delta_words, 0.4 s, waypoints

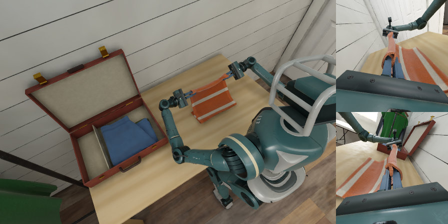R 288 864 800, -87 11 -48, -45 -56 70, 6. L 81 863 688, 87 10 48, 35 56 -75, 6. Base. Camera 1006, -8 84 54, 100 9 0

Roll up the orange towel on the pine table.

R down 4 tipaway 24 ccw 3 tipleft 13 close 2 L down 4 near 2 tipaway 24 cw 3 tipleft 14 close 1 B501500500
